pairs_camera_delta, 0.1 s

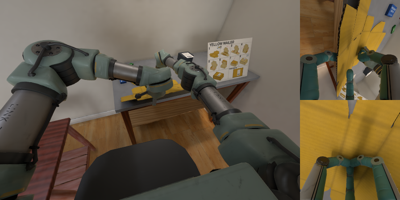R 59 -120 803, -4 58 81, 12 81 -57, 0, tips 0 -6 130, 6 4 130, -6 4 130. L 26 -41 559, -2 11 99, -81 -58 5, 45, tips 0 30 133, 27 -16 133, -26 -15 133. Base. Camera 503, 0 -68 -73

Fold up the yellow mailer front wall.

R: position x=+0 y=+6 z=+7 rotation rx=+0.0 ry=+0.0 rz=-0.1 grip=+14 thumb thumb_x=+0 thumb_y=+15 thumb_z=-12 index index_x=-22 index_y=-13 index_z=-20 middle middle_x=+22 middle_y=-13 middle_z=-21 | L: position x=-8 y=-43 z=-9 grip=-1 thumb thumb_x=+0 thumb_y=+0 thumb_z=+0 index index_x=-2 index_y=+2 index_z=-1 middle middle_x=+0 middle_y=+0 middle_z=-1 | base forward=+0 left=+0 turn_left=+0.0
